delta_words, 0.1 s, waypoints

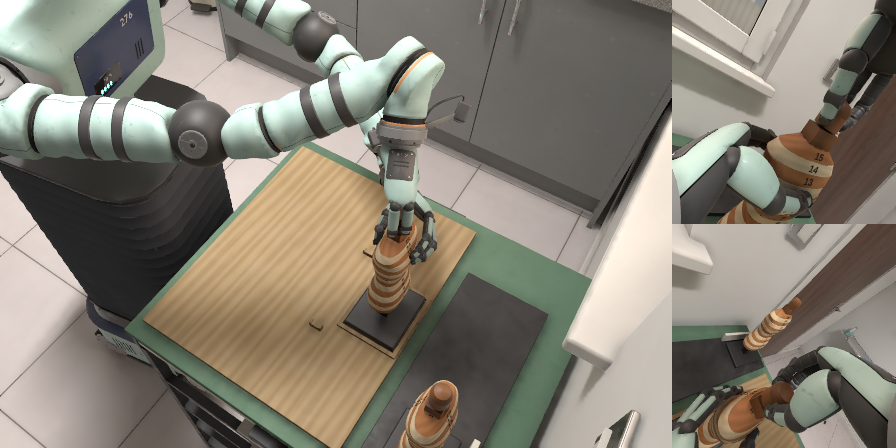R 86 681 485, 0 100 0, -16 0 -99, 17, tips 12 24 104, 20 54 105, 4 54 105. L 87 760 490, -48 21 -85, -87 0 49, 47, tips 14 -11 104, 21 -69 106, 7 -71 105. Base. Camera 983, 0 82 57, 100 1 0

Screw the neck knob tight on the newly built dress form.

R down 1 away 1 ccw 1 close 15t502506498i499497499m500498499 L left 2 down 2 tipaway 0 close 14t498482497i498513499m499514497 B500500500
